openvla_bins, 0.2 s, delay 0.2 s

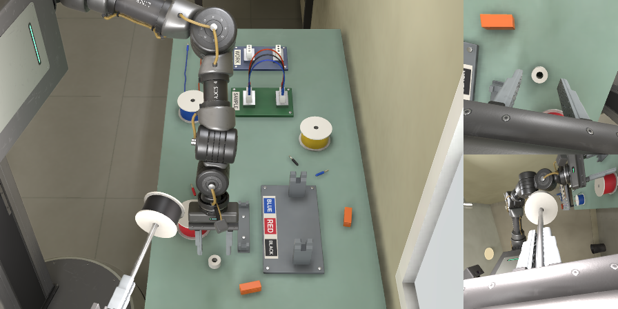R -193 241 1243, 30 -74 60, 2 64 77, 10. L -41 219 1562, 0 84 54, -100 -1 0, 55. Base. Camera 1358, 0 -67 -74

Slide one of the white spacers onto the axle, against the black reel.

128 128 128 128 128 128 1 128 133 134 128 128 128 128 128 128 128
